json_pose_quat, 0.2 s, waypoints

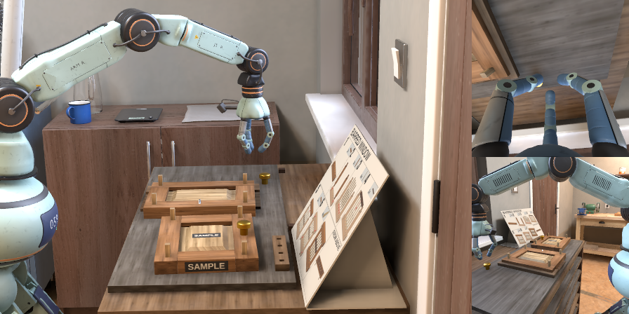R 580 284 115, 0 1 -100, 66 75 1, 27, tips 0 -22 147, 19 11 147, -18 10 147. Base. Camera 540 -1888 672, 0 97 -26, 100 0 -2
{"arm": {"position": [0.580, 0.284, 0.115], "rotation": [0.000, -0.350, -0.937, -0.003], "gripper": 0.027, "thumb": [0.000, -0.022, 0.147], "index": [0.019, 0.011, 0.147], "middle": [-0.018, 0.010, 0.147]}, "base": [0.000, 0.000, 0.000]}

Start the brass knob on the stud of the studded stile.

{"arm": {"position": [0.602, 0.252, 0.107], "rotation": [0.000, -0.254, -0.967, -0.003], "gripper": 0.047, "thumb": [0.000, -0.032, 0.147], "index": [0.028, 0.016, 0.147], "middle": [-0.027, 0.016, 0.147]}}
